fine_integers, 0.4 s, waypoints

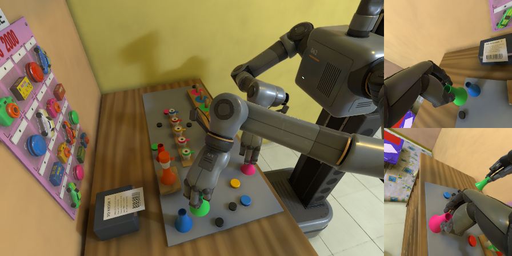R 435 178 77, 0 0 -100, 50 86 0, 24, tips 17 27 123, 25 66 125, 6 67 125, -13 40 66. L 654 341 171, 1 0 -100, -64 -76 0, 17, tips 17 -29 124, 25 -63 125, 6 -63 125, -14 -43 56. Base. Camera 702 615 626, -10 -75 -65, -99 16 -3
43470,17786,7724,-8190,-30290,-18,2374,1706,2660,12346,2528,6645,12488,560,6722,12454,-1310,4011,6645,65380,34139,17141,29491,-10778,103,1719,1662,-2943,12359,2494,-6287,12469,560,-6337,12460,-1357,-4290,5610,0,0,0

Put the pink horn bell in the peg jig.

43485,17800,7853,-8187,-30289,-18,2003,1641,2580,12371,2532,6184,12460,560,6736,12416,-1310,4011,6745,65380,34144,17148,29493,-10778,102,181,1821,-4149,12064,2493,-5676,12286,560,-5750,12252,-1346,-4294,5601,0,0,1
